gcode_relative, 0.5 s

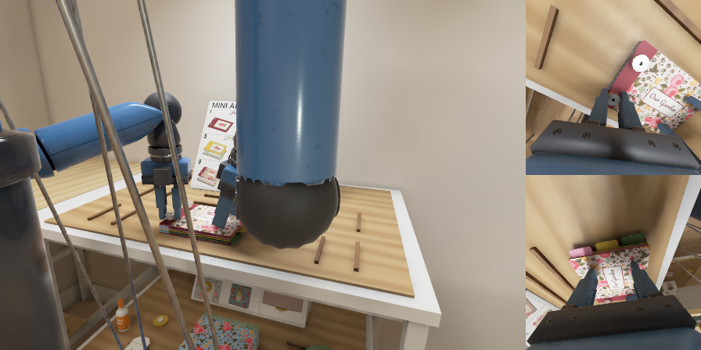R 335 -33 44, 0 34 -94, -100 1 0, 60. L 303 89 45, 0 0 -100, 36 -93 0, 22. Base. Camera -222 -291 316, 92 29 -28, 30 -95 1

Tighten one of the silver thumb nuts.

T2 G91 G1 X0.0 Y0.8 Z-0.1 A0.0 B0.0 C-32.5 S34.2
